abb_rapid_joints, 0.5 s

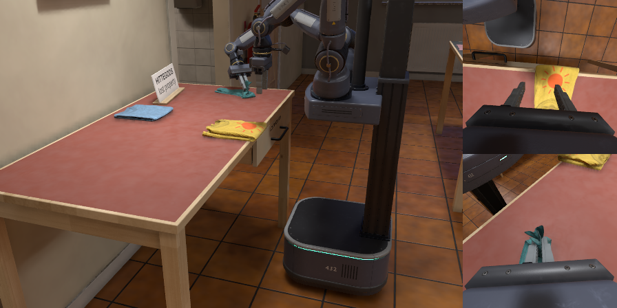R joints 16 66 19 64 -3 83 51, 499 -120 850, -49 55 -68, 75 67 0, 7. L joints -1 0 -15 129 -26 48 2, 297 308 962, 0 0 -100, 0 100 0, 60. Torso joints 523. Base. Camera -140 1847 1364, 32 -87 -38, -94 -34 -2
T_ROB_R: MoveAbsJ [16.0,66.5,18.8,63.8,-2.5,82.6,51.5], vmax, fine, tool0;
T_ROB_R: g_MoveTo 7.1;
T_ROB_L: MoveAbsJ [-0.5,-0.2,-15.4,129.0,-25.9,48.5,1.8], vmax, fine, tool0;
T_ROB_L: g_MoveTo 60.0;
Set_torso [522.8];
Set_base [0.0,0.0,0.0];

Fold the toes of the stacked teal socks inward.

T_ROB_R: MoveAbsJ [18.3,80.2,20.8,43.8,1.8,102.4,47.5], vmax, fine, tool0;
T_ROB_R: g_MoveTo 6.5;
